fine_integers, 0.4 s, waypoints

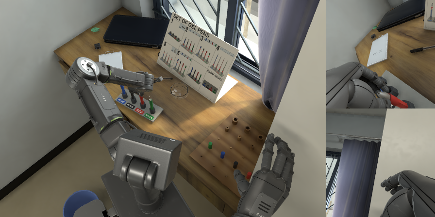R 235 -120 1640, 53 74 -42, 65 -3 76, 81, tips 13 -10 103, 18 89 104, 3 90 105, -11 90 102, -24 88 86. L 273 609 1009, 0 0 -100, 15 -99 0, 7, tips 13 -30 105, 20 -50 106, 6 -49 106, -8 -33 55, -18 -33 49. Base. Camera 5 -276 2165, 22 53 -82, 87 -49 -8
23509,-12042,163998,14752,21717,16737,8060,1257,-1037,10329,1774,8902,10426,333,8964,10527,-1053,8993,10217,-2366,8786,8575,27291,60947,100886,31317,2425,23,710,1251,-2991,10524,2014,-5026,10580,559,-4897,10603,-829,-3346,5483,-1776,-3322,4940,0,0,0

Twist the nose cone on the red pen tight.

23528,-12076,163997,14800,21765,16663,8060,1252,-1034,10329,1776,8898,10428,330,8961,10528,-1056,8989,10218,-2367,8783,8577,27389,61122,100886,31401,-341,17,0,1343,-3531,10350,1914,-4826,10480,560,-4636,10393,-827,-3397,5209,-1773,-3321,4857,9,-4,-2
